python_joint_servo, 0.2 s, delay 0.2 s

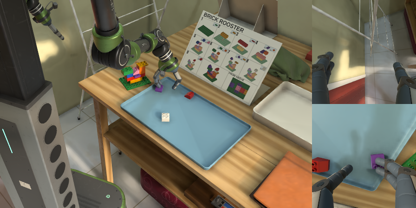R joints 4 1 74 -41 -73 -88, 457 -317 39, 0 1 -100, -9 100 1, 50, tips 0 -34 145, 12 33 146, -12 33 146. L joints 18 -12 110 29 -92 27, 487 281 193, 66 10 -74, -42 -78 -47, 126, tips 0 75 145, 12 -74 147, -12 -74 147. Torso joints 816. Base. Camera -657 -661 951, 71 25 -66, 36 -93 4
right.servo_j([0.075, 0.024, 1.299, -0.719, -1.271, -1.531])
right.gripper.move(0.050)
right.move_thumb(0.000, -0.034, 0.145)
right.move_index(0.012, 0.033, 0.146)
right.move_middle(-0.012, 0.033, 0.146)
left.servo_j([0.315, -0.211, 1.920, 0.499, -1.597, 0.478])
left.gripper.move(0.126)
left.move_thumb(0.000, 0.075, 0.145)
left.move_index(0.012, -0.074, 0.147)
left.move_middle(-0.012, -0.074, 0.147)
torso.move(0.816)
base.move(0.000, 0.000, 0.000)

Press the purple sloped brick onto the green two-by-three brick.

right.servo_j([0.137, -0.003, 1.325, -0.729, -1.238, -1.581])
left.servo_j([0.314, -0.211, 1.920, 0.499, -1.597, 0.479])
